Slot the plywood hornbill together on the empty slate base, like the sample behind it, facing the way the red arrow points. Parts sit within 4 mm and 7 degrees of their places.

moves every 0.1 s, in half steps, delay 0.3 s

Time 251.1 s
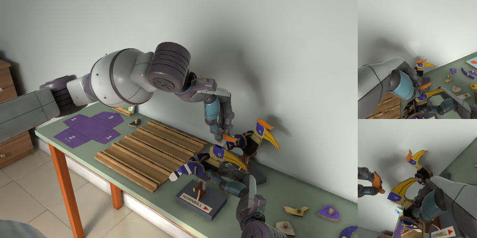C530 R530639413425500566566515574001t521544653i533564654m509568654e517684259 L531602411523597491441506419001t521452653i533431655m509431654e413597452

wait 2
L500502500499500498500
L500506500
L500510500499500498500
L499512498498500497500
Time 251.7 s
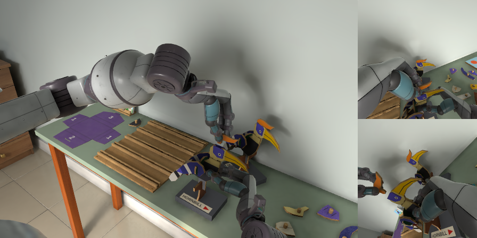C530 R530639413425500566566515574001t521544653i533564654m509568654e517684259 L531603411524597491441506419001t521452653i533431655m509431654e413598452

Ri499492497m499493497 L499514498
L498514501
L500510500
L500508500
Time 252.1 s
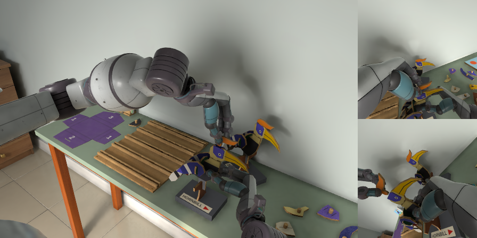C530 R530639413425500566566515574001t521544653i533564654m509568654e517684259 L531605411525596489442506419001t521452653i533431655m509431654e412600452

hold
hold
hold
hold
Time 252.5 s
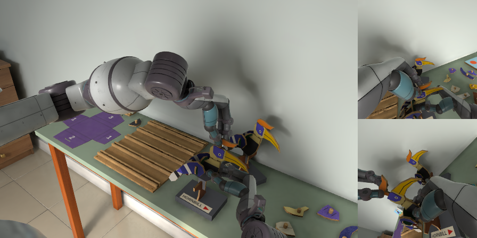C530 R530639413425500566566515574001t521544653i534564655m508568654e517684259 L531607411526596489442507419001t521452653i533431655m509431654e411602452

hold
L502504499
L503506501
R501500502501498502500 L501510502501498502500
L500512500
L502512499
L502512499498498501500
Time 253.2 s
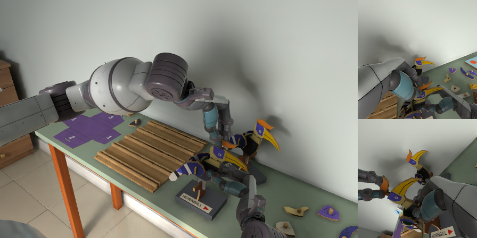C530 R530639413425500566566514574001t521544653i534564655m508568654e517684259 L531608411526596489441507419001t521452653i533431655m509431654e411602452

L500510500
L500508500501498502500
hold
L501508502
